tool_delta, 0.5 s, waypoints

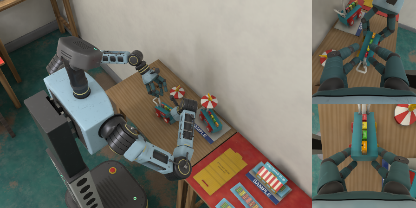R 69 1500 996, -27 90 35, 79 0 61, 49, tips 19 -31 130, 19 34 131, -19 27 131, -19 -25 130. L 6 1436 1101, 58 64 -50, -56 -12 -82, 20, tips 19 19 131, 19 -18 131, -19 -18 131, -19 19 131. Base. Camera 1578, -1 81 58, 100 2 0

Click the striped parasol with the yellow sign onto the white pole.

R500500500500499501485t500531489i502453479m502460479r502539479 L522460487522479462501t500500500i500499500m500499500r500501501 B500501500
